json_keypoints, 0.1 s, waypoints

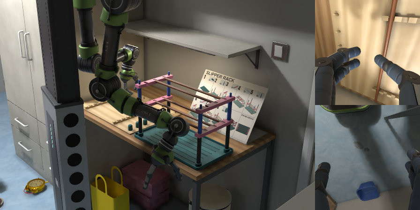R 152 -407 79, 0 0 -100, 100 0 0, 126, tips 0 -75 146, 12 74 147, -12 74 147. L 395 417 140, 35 11 -93, -90 -21 -37, 23, tips 0 21 146, 12 -20 147, -12 -20 147. Base. Camera -502 -1652 1007, 42 82 -39, 89 -45 0
{"right": {"points": [152.2, -407.0, 199.4, 79.3, -406.9, 79.3, 225.4, -407.2, 79.5], "thumb": [0.0, -74.9, 145.6], "index": [11.5, 73.7, 146.7], "middle": [-11.5, 73.7, 146.7]}, "left": {"points": [352.1, 404.4, 251.5, 375.1, 412.7, 132.0, 414.4, 422.0, 148.1], "thumb": [0.0, 20.6, 145.8], "index": [11.5, -20.0, 146.8], "middle": [-11.5, -19.9, 146.8]}, "base": [0.0, 0.0, 0.000]}

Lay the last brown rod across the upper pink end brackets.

{"right": {"points": [151.7, -407.3, 199.4, 79.3, -407.0, 79.0, 225.4, -407.0, 79.8], "index": [11.5, 73.6, 146.8], "middle": [-11.5, 73.6, 146.8]}, "left": {"points": [332.6, 481.1, 190.6, 332.3, 480.8, 68.7, 373.4, 491.8, 76.2], "thumb": [0.0, 20.8, 145.8], "index": [11.5, -20.3, 146.7], "middle": [-11.5, -19.5, 146.7]}, "base": [0.1, -0.2, 0.000]}
